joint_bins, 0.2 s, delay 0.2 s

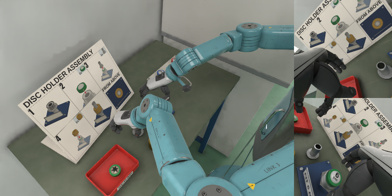R joints 84 -10 -86 61 51 -62 46, 544 164 963, 0 0 -100, 85 53 0, 80, tips 15 0 125, 21 94 125, 4 94 125. L joints 104 68 -108 110 54 -61 69, 524 363 984, 0 0 -100, -97 -26 0, 50, tips 15 -15 124, 21 -79 125, 4 -80 125. Torso joints 326. Camera 232 637 1607, 40 -53 -75, -80 -60 0

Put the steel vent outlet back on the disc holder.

130 148 132 140 131 123 128 212 128 128 128 128 128 128 128 128 128 125 111 121 122 123 137 132 132 128 128 128 128 128 128 128 128 128 128
